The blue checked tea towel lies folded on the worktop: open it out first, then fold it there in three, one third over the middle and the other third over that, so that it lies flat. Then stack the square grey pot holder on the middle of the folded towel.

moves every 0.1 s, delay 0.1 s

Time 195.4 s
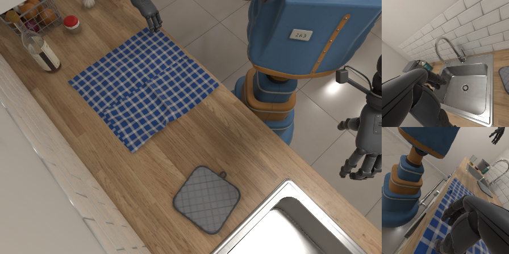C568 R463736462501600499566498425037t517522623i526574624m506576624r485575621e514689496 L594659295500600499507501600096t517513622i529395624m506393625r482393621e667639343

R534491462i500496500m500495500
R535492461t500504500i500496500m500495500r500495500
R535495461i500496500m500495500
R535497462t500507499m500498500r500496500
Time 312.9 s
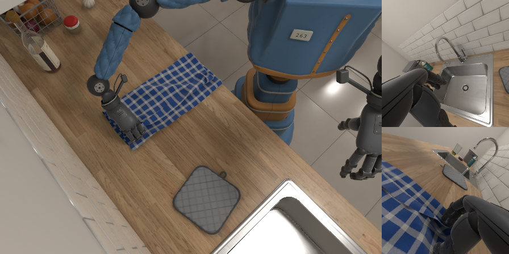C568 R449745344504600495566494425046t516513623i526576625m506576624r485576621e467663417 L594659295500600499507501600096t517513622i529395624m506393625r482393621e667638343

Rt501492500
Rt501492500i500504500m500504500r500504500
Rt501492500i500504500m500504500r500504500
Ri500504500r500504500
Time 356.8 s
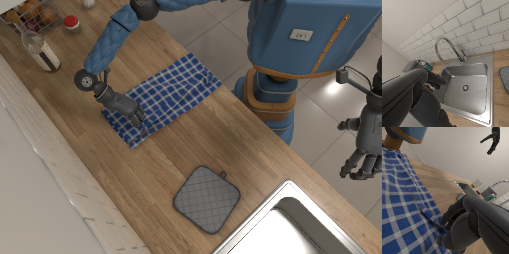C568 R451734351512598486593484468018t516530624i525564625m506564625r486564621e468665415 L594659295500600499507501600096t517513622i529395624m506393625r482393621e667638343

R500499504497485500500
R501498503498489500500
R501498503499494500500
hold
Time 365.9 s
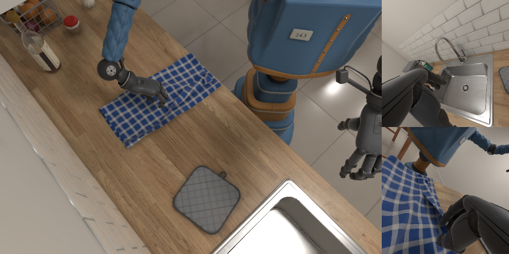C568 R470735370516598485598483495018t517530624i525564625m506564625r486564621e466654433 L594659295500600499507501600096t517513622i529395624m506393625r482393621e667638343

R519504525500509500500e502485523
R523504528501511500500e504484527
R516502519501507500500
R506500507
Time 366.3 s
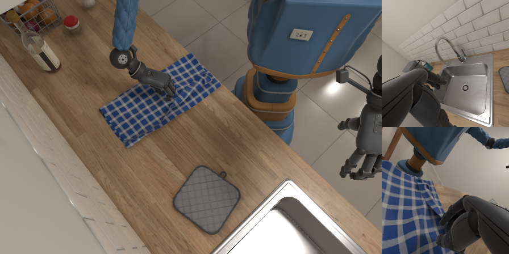C568 R478737380514598485597484482017t517530624i525564625m506563625r486564621e467648443 L594659295500600499507501600096t517513622i529395624m506393625r482393621e667638343

hold
hold
hold
hold
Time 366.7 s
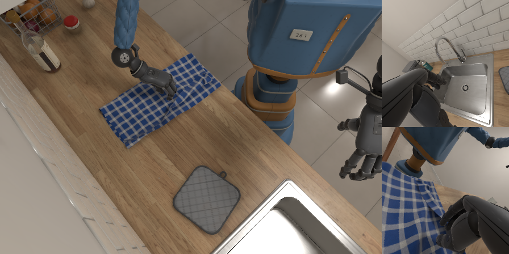C568 R478737380514598485597483482017t517530624i525564625m506563625r486564621e467647444 L594659295500600499507501600096t517513622i529395624m506393625r482393621e667638343

hold
hold
R501499501
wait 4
R508504511500504500500i500499500r500499500
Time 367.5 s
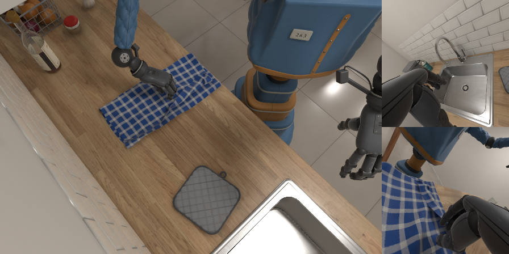C568 R478737380514598485597483482017t517530624i525564625m506563625r486564621e467647444 L594659295500600499507501600096t517513622i529395624m506393625r482393621e667638343

R515509519500507500500
R512512515500505500500
R505514506
R501513501
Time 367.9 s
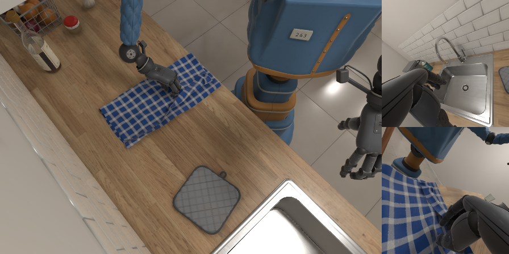C568 R483742385513598484595483475017t517530624i525563625m506563625r486563621e468645447 L594658296500600499507501600096t517513622i529395624m506393625r482393621e667638343

R501510500t500499500i500502500m500502500r500502500
R503504500500501501500t500498500i500503500m500503500r500503500
R505502500500500502500t500497500i500502500m500502500r500502500
R505502500501500502500t500493500i500504500m500504500r500504500
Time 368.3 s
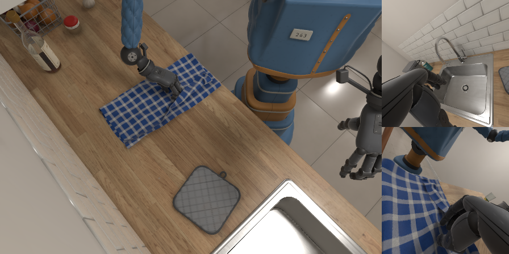C568 R483745385512598484595485475019t516530624i525565625m506565625r486565621e467647445 L594659295500600499507501600096t517513622i529395624m506393625r482393621e667638343

R505502500501500502500t501495500i500501500m500501500r500501500
R505502500t501491500i501505500m500505500r500505500
R505502500500500501500t501493501i500502500m500502500r500502500
R505502500501500501500t501489501i501506500m500506500r499506500
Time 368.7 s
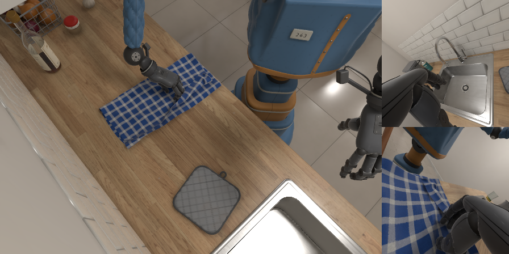C568 R484745384509598485596488474028t516525623i526569625m506569625r485569621e468646445 L594659295500600499507501600096t517513622i529395624m506393625r482393621e667638343

R505502500501500501500t501492501i500503500m500503500r500502500
R505502500500500501500t502487500i501507500m500507500r499506500
R504502501500500501500t501492500i500502500m500502500r500502500
R504502501t502487500i501506500m500506500r499507500
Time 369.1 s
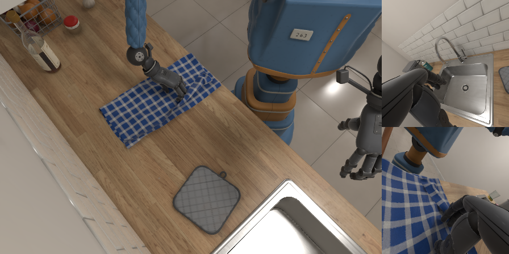C568 R486745384506599485596490474041t517518623i526575625m506575625r485575621e468646446 L594659295500600499507501600096t517513622i529395624m506393625r482393621e667638343

R504502501t502490501i500502500m500502500r500503500
R503502501500500500500t502486500i501506500m500507500r499507500
R503502501t502490500i500502500m500502500r500502500
R503503501500500500500t502487500i501507500m500506500r499506500
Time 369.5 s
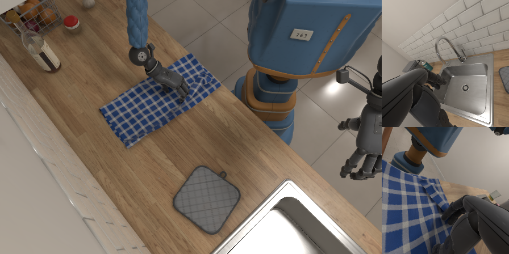C568 R487745384505599486596491474054t517510623i527580625m506580625r484581621e468645446 L594659295500600499507501600096t517513622i529395624m506393625r482393621e667638343

R503502500500500500500t502490500i500504500
R503502501t502487499i501507499m500507499r499507500
R503503501500500500500m500504500r500504500
R504502501t502490499i501506500m500506500r500505500
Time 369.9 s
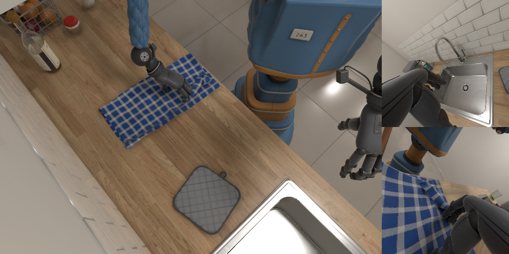C568 R489745383504599486596493474070t517500623i527586625m506587624r484587621e468645446 L594659295500600499507501600096t517513622i529395624m506393625r482393621e667638343

R504502500m500505500r500504500
R504502501t502494500i500505500m500505500r500505500
R503501501501500499500t501495500i500504500m500504500r500505500
R503501501t501496500i500505500m500505500r500505500
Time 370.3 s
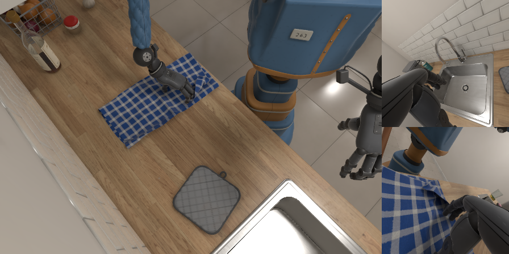C568 R490745383503599486596494474084t517492622i528593625m506593625r483592622e468645445 L594659295500600499507501600096t517513622i529395624m506393625r482393621e667638343

R504501500500500499500i500504500m500504500r500504499
R504501500t501497500i500504500m500505500r500504499
R504501500i500504500m500504500r500504500
R504501500500500500500t501498499i500504500m500505500r500505500
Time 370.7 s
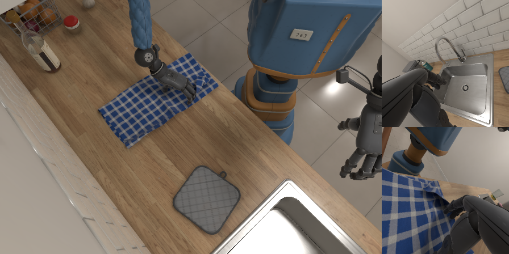C568 R491745383503599487596494474094t517488622i528599625m506598625r483598621e468645445 L594659295500600499507501600096t517513622i529395624m506393625r482393621e667638343

R504501500t501497499i500505499m500506500r499506500
R504500500
R504498500t501502501i500501500m500501500r500501500
R504491501t501501500i500502500m500502500r500502500
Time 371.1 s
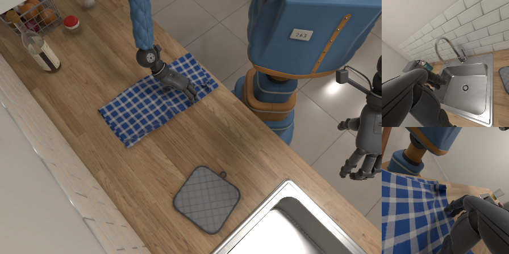C568 R492746382502599487596495474096t517484621i529604624m506605625r482604621e468645445 L594659295500600499507501600096t517513622i529395624m506393625r482393621e667638343

R503483503t500504501i499495501m500498500r500497500
R504480510499501498500t499509503m500495500r500495500
R507481518499501497500t499511503i500495500m500493500r501493500
R509485524499501496500t499514502i499494499m500490500r501490500
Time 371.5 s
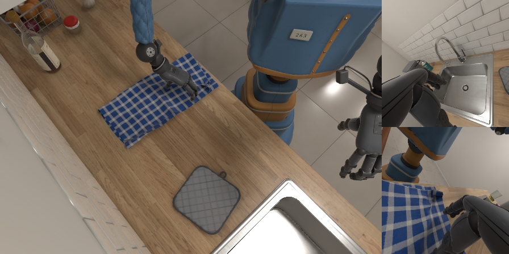C568 R494739385504599486596492473091t517491623i528596626m506601625r483601621e469642448 L594659295500600499507501600096t517513622i529395624m506393625r482393621e667638343

R509489527498502496500t500510500i500496498m500488500r501488500
R509491528498502496500i500497498m500488500r501488500
R509491527499501496500i500495499m500488500r501488500e510496525
R508492522499501497500t500504499i499490500m500488500r501488500e510502525
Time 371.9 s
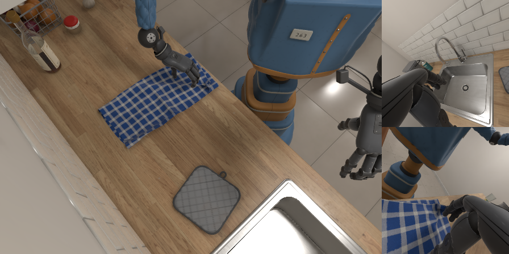C568 R497735396509598484595486471068t517504625i528590625m506587625r484586621e473636458 L594659295500600499507501600096t517513622i529395624m506393625r482393621e667638343

R506494517499501498500t500509500i499489500m500488500r501488500e509504521
Rt500511500i499489500m500488500r501488500
R502498503t500509500i499488500m500488500r501488500
R501499501t500509500i499487500m500493500r500495500
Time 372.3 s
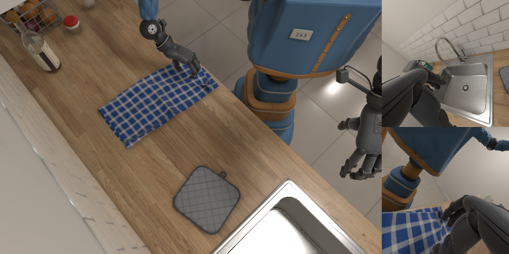C568 R499733402512598483594483470045t517513624i526577625m506571625r485571621e477637467 L594659295500600499507501600096t517513622i529395624m506393625r482393621e667638343

Rt500510500m500494500r500495500
Rt500511500i499493500r500497500
Rt500506500i500498500m500499500
Rt500511497i499491497m500496498
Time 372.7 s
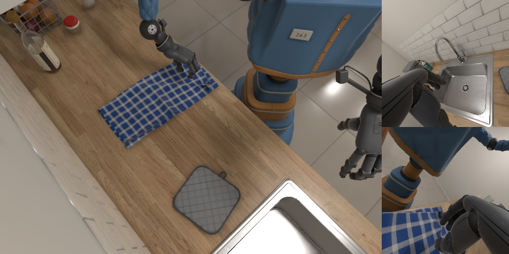C568 R499733402512598483594483470024t517524624i525565625m506564625r486564621e477637467 L594659295500600499507501600096t517513622i529395624m506393625r482393621e667638343

Rt499502500i500499500m500499500
Rt500503500i500499500m500499500
Rt501511497i500495498m500498499
Rt500501500i500501500m500501500
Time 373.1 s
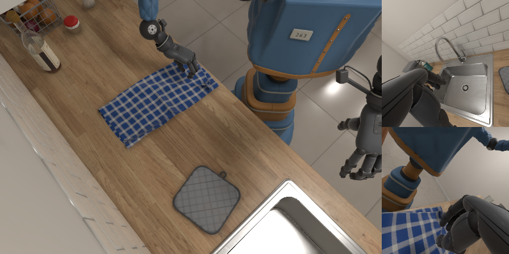C568 R499733402512598483594483470016t517530623i525561624m506562624r486564621e477637466 L594659295500600499507501600096t517513622i529395624m506393625r482393621e667638343

Rt500498501
hold
hold
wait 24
R503498496501494500500
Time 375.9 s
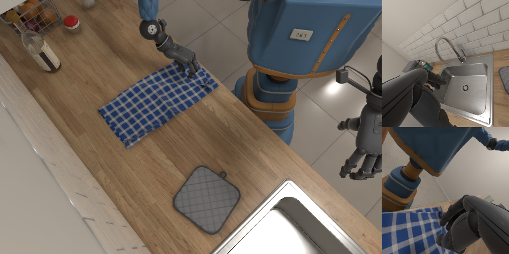C568 R499733402512598483594483470016t517530624i525562625m506563624r486564621e477637466 L594659295500600499507501600096t517513622i529395624m506393625r482393621e667638343

R506498490502488500500i500501500
R507499486502485501500
R507499485502484501500
R508498485502483501500
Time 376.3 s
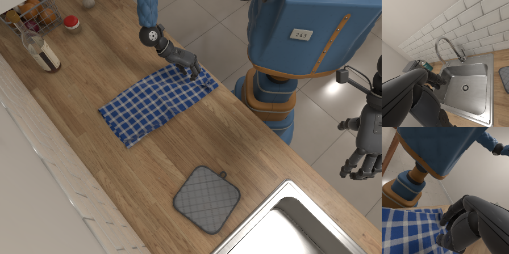C568 R501733398514598487597484484017t517530624i525563625m506563624r486564621e473639460 L594659295500600499507501600096t517513622i529395624m506393625r482393621e667638343

R508498486502483501500
R508498485502483501500
R508498485502483501500
R507498488502486501500
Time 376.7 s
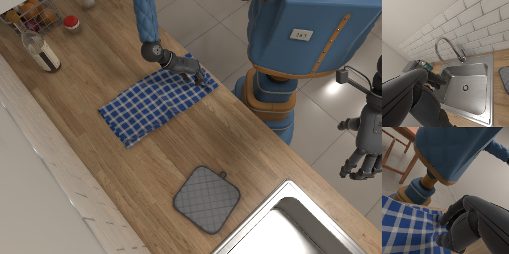C568 R504733391515599494599486509017t517530624i525563625m506563624r486564621e469645449 L594659295500600499507501600096t517513622i529395624m506393625r482393621e667638343

R505498491501490500500
R503498496500494500500
hold
hold
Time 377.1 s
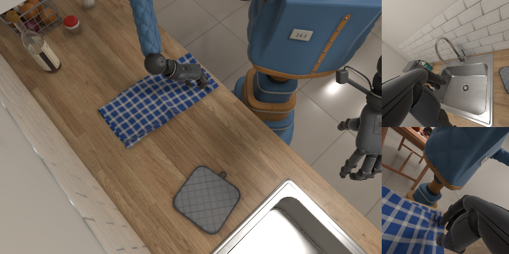C568 R506733387515599498596486525017t517530624i525563625m506563624r486564621e467649441 L594659295500600499507501600096t517513622i529395624m506393625r482393621e667638343

hold
hold
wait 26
R502509500501500501500
R502520500502500501500
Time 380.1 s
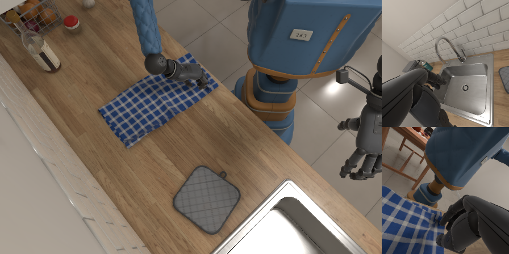C568 R506733387515599498596486525017t517530624i525563625m506563624r486564621e467649441 L594659295500600499507501600096t517513622i529395624m506393625r482393621e667638343

R501523501
R500521501
R501516501
R502511502500500501500t500498500i500503500m500503500r500503500
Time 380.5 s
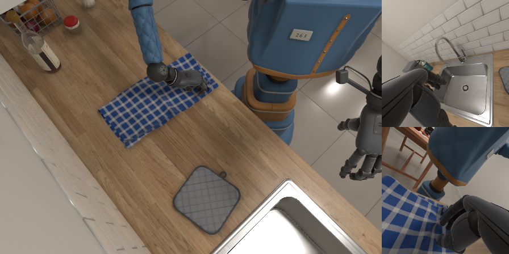C568 R506743387515599500596486525017t517530624i525563625m506563624r486564621e466653436 L594659295500600499507501600096t517513622i529395624m506393625r482393621e667638343

R503505502t500497500
R504503502499500502500
R505503502t500493500i500504500m500504500r500504500
R505502502500500501500t500494500i500502500m500502500r500502500
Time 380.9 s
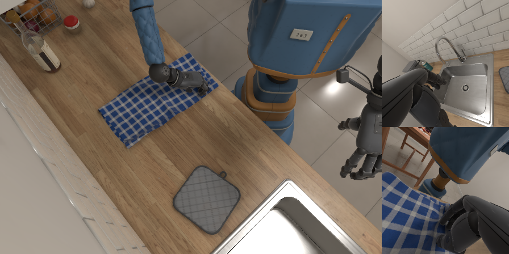C568 R506745387512599499596489525022t517528623i525566625m506566624r486567621e466654436 L594659295500600499507501600096t517513622i529395624m506393625r482393621e667638343

R505502502500500501500t500490500i501506500m500506500r500505500
R505502502500500501500t500493500i500503500m500503500r500503500
R505502502500500501500t500489500i501506500m500506500r499506500
R504502502i500503500m500503500r500503500
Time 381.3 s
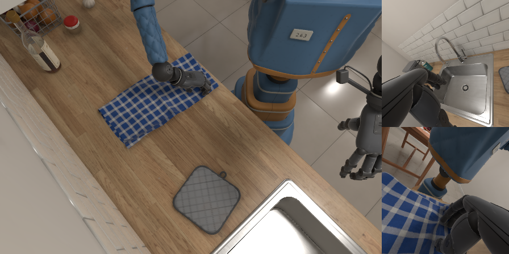C568 R508745387510600499596491525033t517522623i526571625m506572624r485572621e466654436 L594659295500600499507501600096t517513622i529395624m506393625r482393621e667638343

R504502502500500500500t499488500i501506500m500506500r499506500
R504502503t499489501i500503500m500503500r500503500
R504502502500500500500t499486501i501506500m500506500r499506500
R503502502t499489501i500503500m500503500r500503500
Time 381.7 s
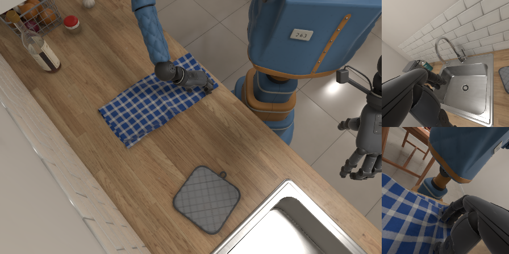C568 R510745388509600499597492525046t517515623i526577625m506577624r485577621e466654436 L594659295500600499507501600096t517513622i529395624m506393625r482393621e667638343

R503502502500500500500t500486500i501506500m500506500r499506500
R503502502500500500500t500489500i500503500m500503500r500503500
R503503502500500500500t500486499i501506500m500506500r499506500
R503503502500500500500
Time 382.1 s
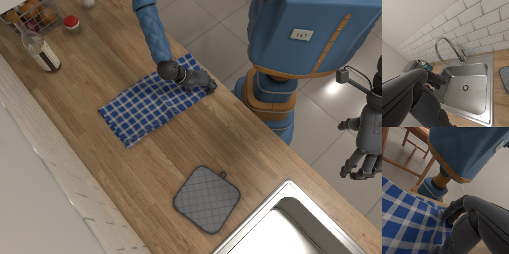C568 R511745388507600498597493525060t516506623i527582625m506583624r484583621e466653436 L594659295500600499507501600096t517513622i529395624m506393625r482393621e667638343

R503502502t501488499i501506500m500506500r499506500
R503502502i501506500m500505500
R503502502500500499500t501492499i501506500m500506500r500505500
R504501502t501494499i501506500m500505500r500505500
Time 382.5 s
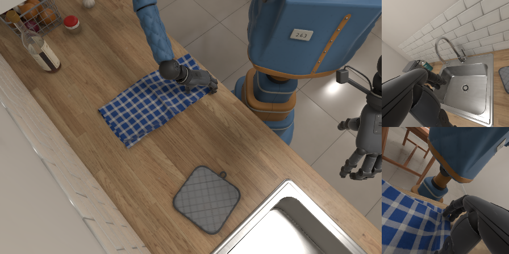C568 R512745388506600498597494525077t516496623i527589625m506590624r484589621e466653436 L594659295500600499507501600096t517513622i529395624m506393625r482393621e667638343

R504501503t501494499i501508500m500505500r500505500
R504501503t501496500i501507500m500504500r500504500
R503501502500500500500t501496500i500505500m500505500r500505500
R503501502m500504500
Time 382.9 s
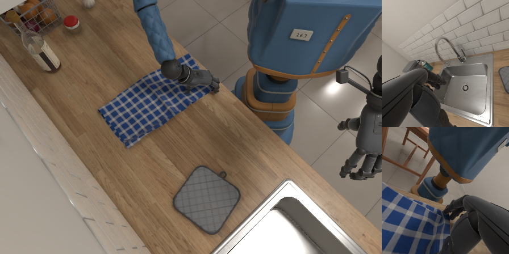C568 R514746389506600498597494525090t516490622i528598625m506596625r483595621e466653436 L594659295500600499507501600096t517513622i529395624m506393625r482393621e667638343

R504500502t502497499i500502500m500505500r500505500
R504499502i500502500m500504500r500504500
R503493502t502500500i500502500
R502486502m500502500r500502500
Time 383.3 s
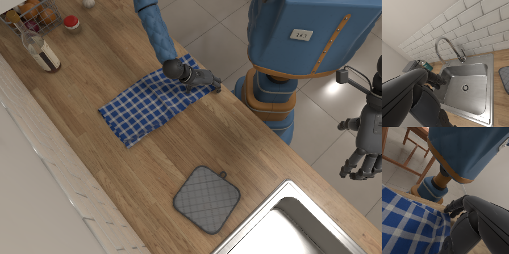C568 R515745389506600498597495525096t517486621i529601625m506601625r483601621e466653436 L594659295500600499507501600096t517513622i529395624m506393625r482393621e667638343

R501483501t500503501i500501500
R500485502500501500500t499505502i500499500m500499500r500499500
R493489507501505501500m500499500r500499500
R485493513501509501500t499506501i500497500m500498500r500499500
